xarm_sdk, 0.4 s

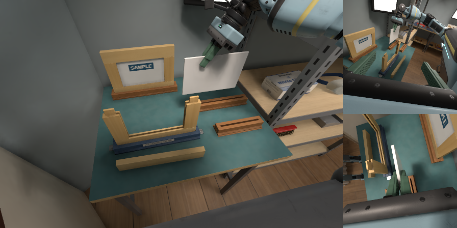R 604 -211 257, -1 51 -86, 100 -1 -2, 5. L 347 302 393, 33 -91 -25, -94 -34 -1, 110. Base. Head -12 49. Camera 188 -16 513, 64 -13 -76, -21 -98 0
right.set_servo_cartesian([603.5, -211.1, 256.9, -178.7, -30.8, 89.0])
right.set_gripper_position(42)
left.set_servo_cartesian([347.5, 302.1, 392.8, -178.6, -75.4, -71.8])
left.set_gripper_position(850)
base.move(0.0, 0.0, 0.0)
head.move(-11.9, 49.3)

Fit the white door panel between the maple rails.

right.set_servo_cartesian([577.0, -133.5, 320.6, -179.4, -31.3, 89.4])
right.set_gripper_position(3)
left.set_servo_cartesian([347.3, 302.4, 392.9, -178.5, -75.4, -71.8])
